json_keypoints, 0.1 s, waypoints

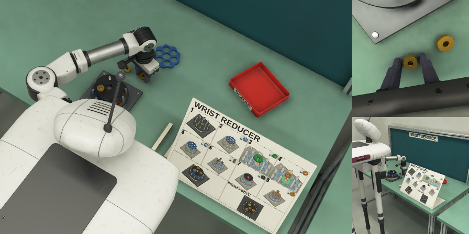R 680 171 14, 0 0 -100, 26 96 0, 34. Base. Camera -302 -385 1791, 44 18 -88, 50 -86 7
{"arm": {"points": [679.3, 171.2, 134.3, 672.4, 144.9, 14.4, 686.8, 197.1, 14.3]}, "base": [0.0, 0.0, 0.000]}

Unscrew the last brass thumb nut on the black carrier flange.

{"arm": {"points": [677.4, 171.8, 179.4, 663.9, 148.1, 59.4, 691.4, 194.7, 59.3]}, "base": [0.6, -0.3, 0.000]}
